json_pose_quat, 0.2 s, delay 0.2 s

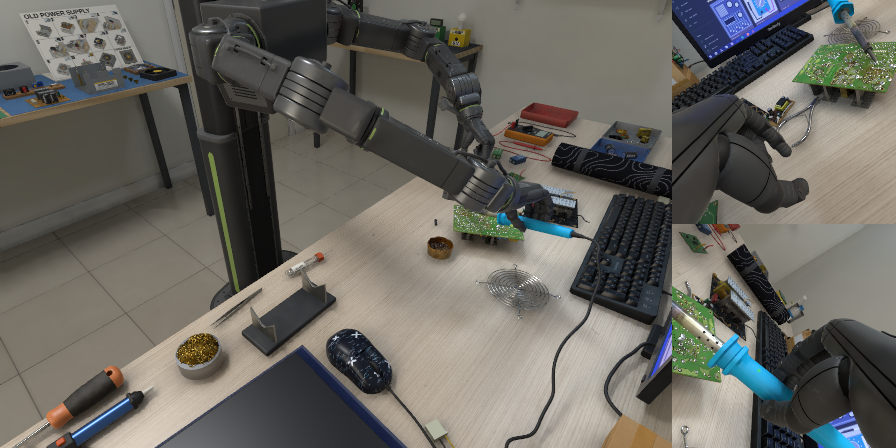R 706 -118 116, 40 24 -88, 32 87 39, 16, tips 13 23 105, 17 51 106, 4 51 105, -10 51 103, -23 47 92. L 547 139 84, -7 -29 -96, -94 35 -4, 13, tips 13 -21 104, 13 -58 105, 5 -36 62, -8 -33 55, -18 -33 50. Base. Camera 689 -849 553, -39 72 -57, 88 48 -1
{"right": {"position": [0.706, -0.118, 0.116], "rotation": [0.178, 0.199, 0.949, 0.166], "gripper": 0.016, "thumb": [0.013, 0.023, 0.105], "index": [0.017, 0.051, 0.106], "middle": [0.004, 0.051, 0.105], "ring": [-0.010, 0.051, 0.103], "little": [-0.023, 0.047, 0.092]}, "left": {"position": [0.547, 0.139, 0.084], "rotation": [0.112, 0.563, -0.813, 0.100], "gripper": 0.013, "thumb": [0.013, -0.021, 0.104], "index": [0.013, -0.058, 0.105], "middle": [0.005, -0.036, 0.062], "ring": [-0.008, -0.033, 0.055], "little": [-0.018, -0.033, 0.050]}, "base": [0.000, 0.000, 0.000]}

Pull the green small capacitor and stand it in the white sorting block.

{"right": {"position": [0.706, -0.118, 0.117], "rotation": [0.178, 0.199, 0.949, 0.167], "gripper": 0.001, "thumb": [0.012, 0.037, 0.101], "index": [0.017, 0.042, 0.103], "middle": [0.003, 0.047, 0.104], "ring": [-0.010, 0.049, 0.102], "little": [-0.023, 0.048, 0.092]}, "left": {"position": [0.553, 0.053, 0.088], "rotation": [0.009, 0.504, -0.864, 0.010], "index": [0.013, -0.057, 0.105], "middle": [0.005, -0.036, 0.063], "ring": [-0.008, -0.034, 0.055], "little": [-0.017, -0.033, 0.050]}}
